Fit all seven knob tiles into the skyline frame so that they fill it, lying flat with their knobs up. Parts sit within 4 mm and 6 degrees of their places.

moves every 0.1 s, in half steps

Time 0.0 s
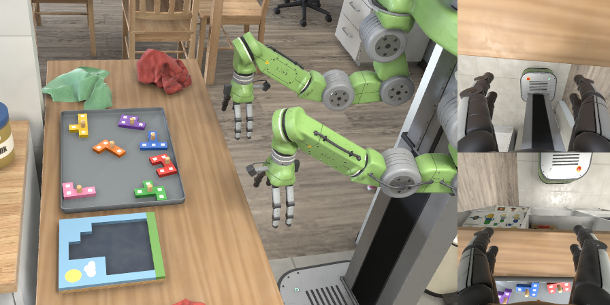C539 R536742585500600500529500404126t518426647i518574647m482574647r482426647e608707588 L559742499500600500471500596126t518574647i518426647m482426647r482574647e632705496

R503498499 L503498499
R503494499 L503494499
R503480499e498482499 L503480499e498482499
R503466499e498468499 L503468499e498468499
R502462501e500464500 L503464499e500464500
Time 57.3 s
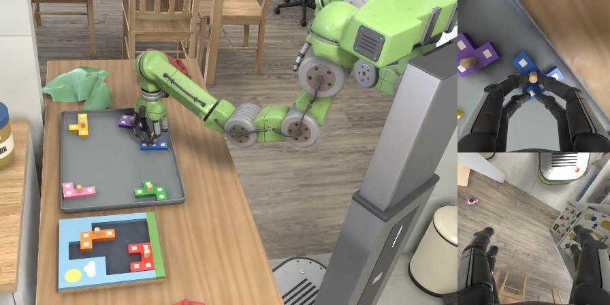C539 R606735673500600500427500432126t518426647i518574647m482574647r482426647e641700610 L471755570500600500586500449010t518512648i518486648m482489647r482510647e539714541

Lm500506500r500494500
Lt500494498i500508497m500505498r500495498
Lt500487495i500518493m500513493r500487493
Lt500480492i500526488m500522487r500478487
Lt500480490i500529485m500524486r500476485
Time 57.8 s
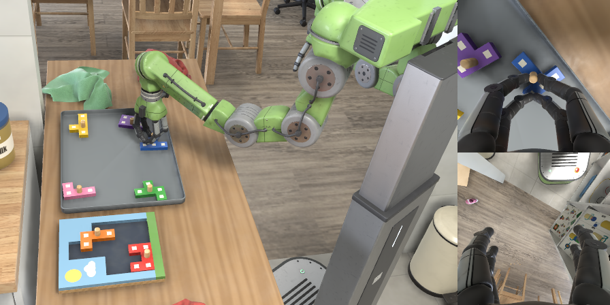C539 R606735673500600500427500432126t518426647i518574647m482574647r482426647e641700610 L471755571500600500586500449008t518511647i518487647m482494646r482505646e539714541

Lr500477486
hold
L501492498
L501486498
L503480499
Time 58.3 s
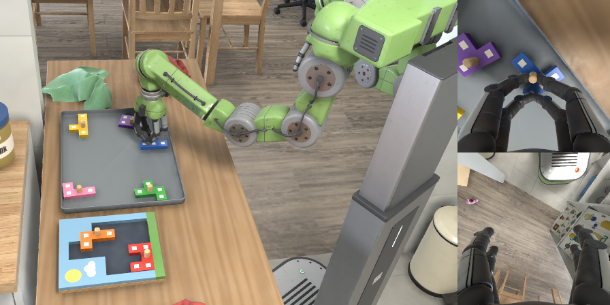C539 R606735673500600500427500432126t518426647i518574647m482574647r482426647e641700610 L471754571500600500586500449007t518510647i518487647m482494645r482504645e539713541

L503474499
L503476499
L503482499
hold
hold
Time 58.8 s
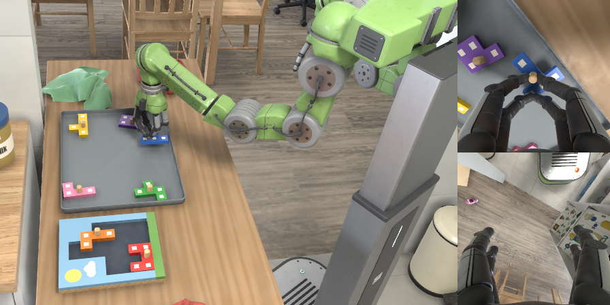C539 R606735673500600500427500432126t518426647i518574647m482574647r482426647e641700610 L471749571500600500586500449007t518510647i518487647m482494645r482504645e538710541

L501498498
hold
hold
hold
L502488497500502500500
L501478494500504500500
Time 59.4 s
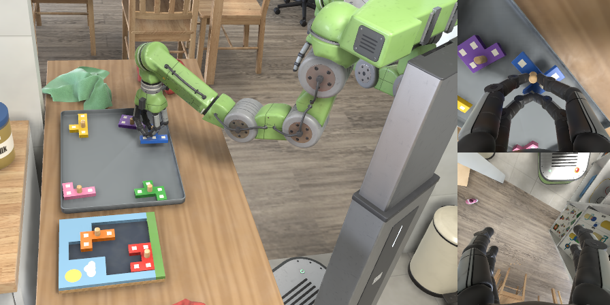C539 R606735673500600500427500432126t518426647i518574647m482574647r482426647e641700610 L471748570500600500586500448007t518510647i518487647m482494645r482504645e538710541

L497472482500514500500
L495468466500528500500
L493472451500540500500
L489478441500548500500
L488484436500554500500
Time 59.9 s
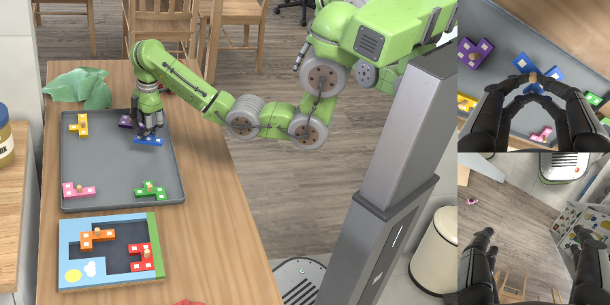C539 R606735673500600500427500432126t518426647i518574647m482574647r482426647e641700610 L468741559500600500564500423007t518510647i518487647m482494645r482504645e538704537

L487490433500556500500
L490494433500558500500
L490494433500558500500
L492496434497558501500
L492496434497558501500
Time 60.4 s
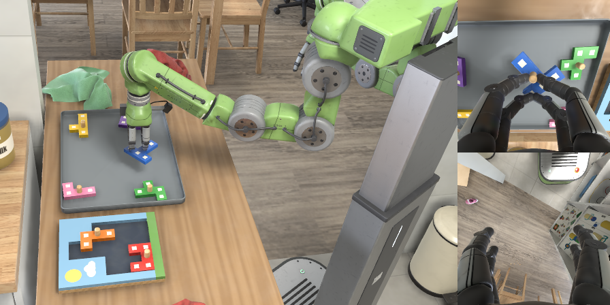C539 R606735673500600500427500432126t518426647i518574647m482574647r482426647e641700610 L465740541500600500515500401007t518510647i518487647m482494645r482504645e539700530

L492498434500558500500
L494498435500556500500
L496498434499556502500
L497498432499558502500
L499498433500558500500
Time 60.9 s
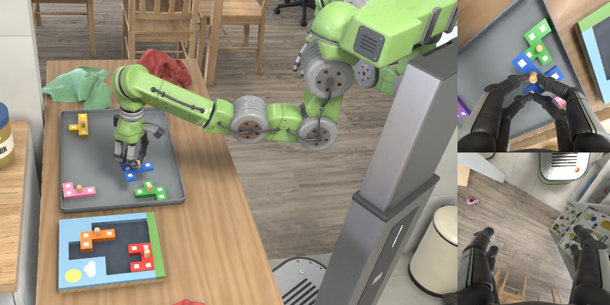C539 R606735673500600500427500432126t518426647i518574647m482574647r482426647e641700610 L463740523500600501462501408007t518510647i518487647m482494645r482504645e539696524

L498498435500558500500
L499498433499558502500
L500498432499558502500
L500498432500558500500
L500496432497558501500
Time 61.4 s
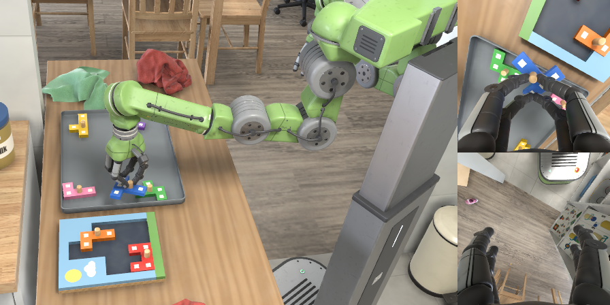C539 R606735673500600500427500432126t518426647i518574647m482574647r482426647e641700610 L463740505500600501419501441007t518510647i518487647m482494645r482504645e537692517

L501496430499558502500
L502498428500558500500
L502500428500558500500
L503498427499556502500
L503498427499556502500e490492470
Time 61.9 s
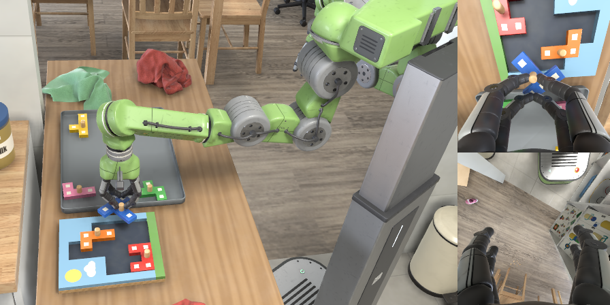C539 R606735673500600500427500432126t518426647i518574647m482574647r482426647e641700610 L463740485501600501400501491007t518510647i518487647m482494645r482504645e535687510

L505498428499558502500e487498468
L505500428499556502500e487500468
L503500431497552501500
L504502441497546501500
L504504453500536500500
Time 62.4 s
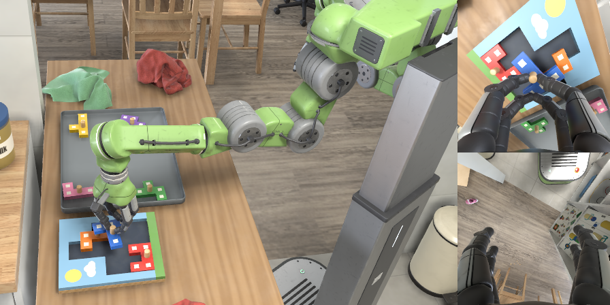C539 R606735673500600500427500432126t518426647i518574647m482574647r482426647e641700610 L463741467501600501408501538007t518510647i518487647m482494645r482504645e532685501

L503508469500524500500
L503508480499514502500
L503506492499506502500
L502504497
Lt500482492
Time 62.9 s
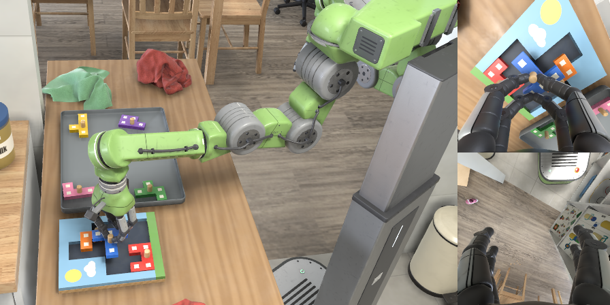C539 R606735673500600500427500432126t518426647i518574647m482574647r482426647e641700610 L463744463501600501412501547007t518510647i518487647m482494645r482504645e531685499

hold
hold
hold
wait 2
L503504502
L502510504
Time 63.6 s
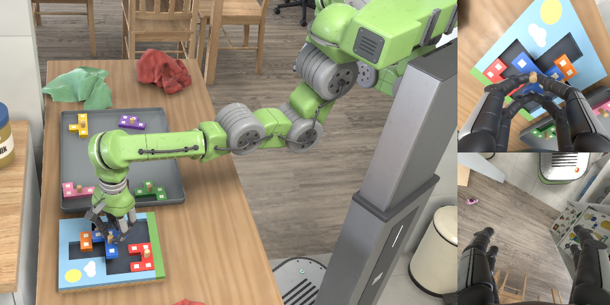C539 R606735673500600500427500432126t518426647i518574647m482574647r482426647e640700610 L463745464501600501412501547007t518510647i518487647m482494645r482504645e531686499

Re500498500 L502516504e501522503
Re500496500 L503520502e502528501
L503520502
L503514499
L503512499
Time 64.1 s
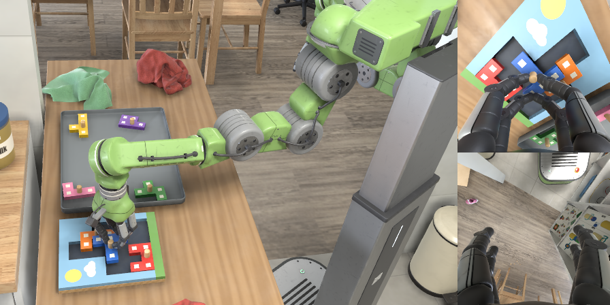C539 R606735673500600500427500432126t518426647i518574647m482574647r482426647e641700610 L463750464501600501412501547007t518510647i518487647m482494645r482504645e531690499

L503510499
L503510499
L503508499500502500500
L502506501500504500500
L502504501499504502500
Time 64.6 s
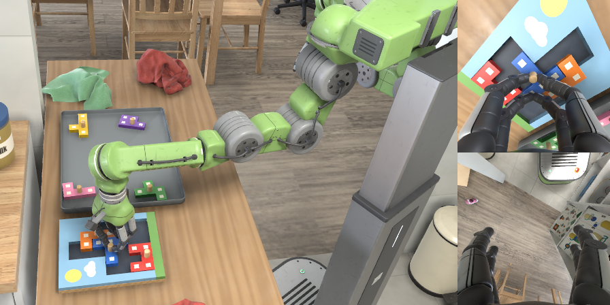C539 R606735673500600500427500432126t518426647i518574647m482574647r482426647e641700610 L463752464501600500412501548007t518510647i518487647m482494645r482504645e531692499

hold
hold
hold
hold
L503500499t500491496i500515494m500512494r500488494
Lt500501500i500501500m500501500r500499500
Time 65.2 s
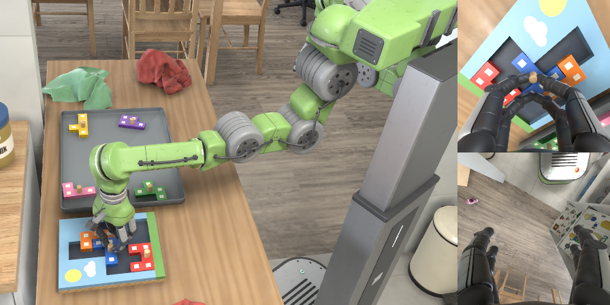C539 R606735673500600500427500432126t518426647i518574647m482574647r482426647e641700610 L463753464501600500413501549008t518510647i518487647m482494645r482505645e531692499

Li500499500m500499500r500501500
Lt500501500i500499500m500499500r500501500
L502498501t500501499i500498499m500498499r500502499
Lt500502499i500498499m500498499r500502499
Lt500507499i500493499m500491500r500509500
L503496499t500506500i500495500m500491501r500510501
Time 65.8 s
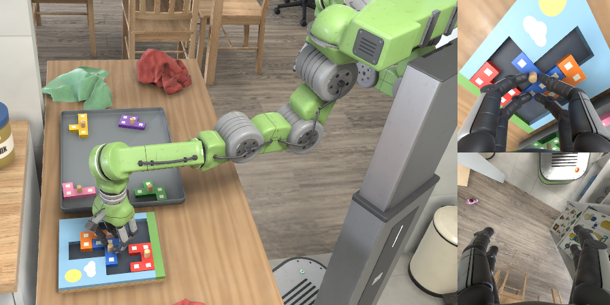C539 R606735673500600500427500432126t518426647i518574647m482574647r482426647e641700610 L463753464501600500413501549019t518516646i518481647m482488645r482511645e531692499

Lt500504500i500497500
Li500502500m500496501
L503492499t500503500i500499500m500495500r500506500
L503482499m500495500
L503472507500494500500r500504500
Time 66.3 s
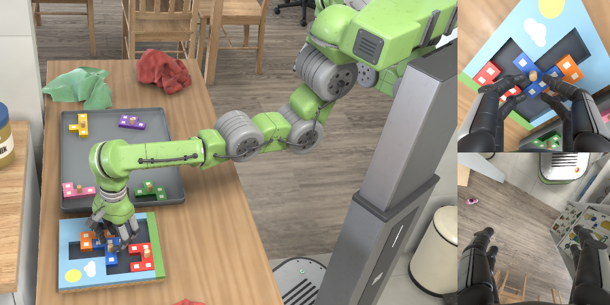C539 R606735673500600500427500432126t518426647i518574647m482574647r482426647e641700610 L463750464501600500412501548026t518521646i518479647m482480646r482521646e531691499

L506466518500484500500
L509468531500470500500
L511476547502456501500
L511484554501448498500
L512488557501444498500
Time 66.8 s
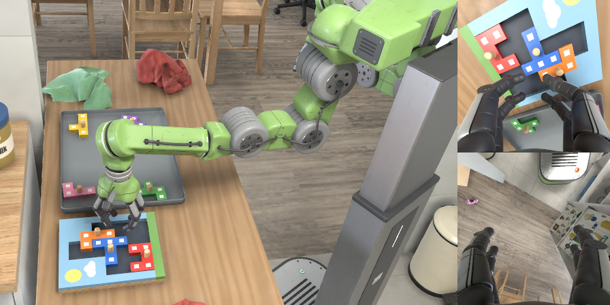C539 R606735673500600500427500432126t518426647i518574647m482574647r482426647e641700610 L464744475501600500401500514027t518522646i518478647m482478646r482521646e534692504

L511492559500442500500
L512496557500442500500
L512496557501442498500
L511496554503440499500
L512498552500440500500
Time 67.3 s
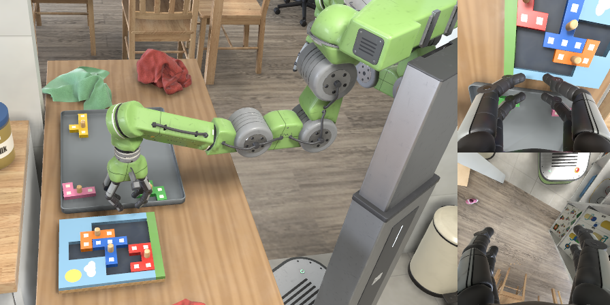C539 R606735673500600500427500432126t518426647i518574647m482574647r482426647e641700610 L467743491500600501409500459027t518522646i518478647m482478646r482521646e538697511

L512500552500442500500
L513500555500442500500
L514500553501442498500
L513500551501442498500
L514502549502442501500
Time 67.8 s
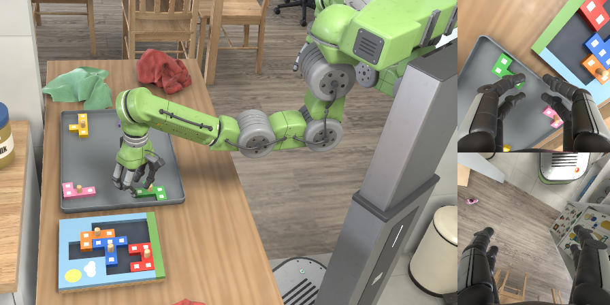C539 R606735673500600500427500432126t518426647i518574647m482574647r482426647e641700610 L469743505500600500444500417027t518522646i518478647m482478646r482521646e542702517

L517506548502442501500e517512518
L516508546501444498500e515504517
L514510542501450498500
L514514535500458500500
L510516522500470500500e511512509
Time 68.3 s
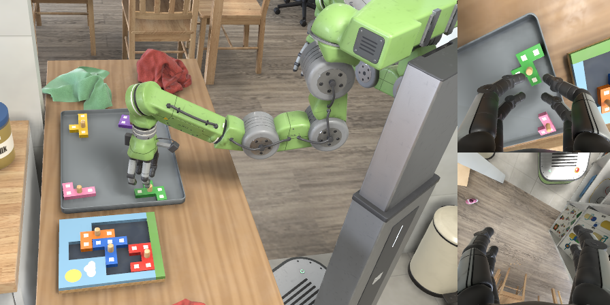C539 R606735673500600500427500432126t518426647i518574647m482574647r482426647e641700610 L473747516500600499487499401027t518522646i518478647m482478646r482521646e546706521

L508520514500482500500e508506505
L505516508500490500500
L503510502
L501504498
hold
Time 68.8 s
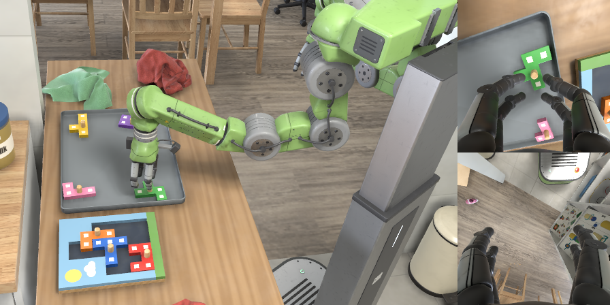C539 R606735673500600500427500432126t518426647i518574647m482574647r482426647e641700610 L473750518500600499493499400027t518522646i518478647m482478646r482521646e548708522

hold
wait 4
L503506499t500495500i500505500m500504500r500496500
L500512500
L500518500i500505500m500504500r500496500
L501518498502502501500t500495500i500505500m500504500r500496500
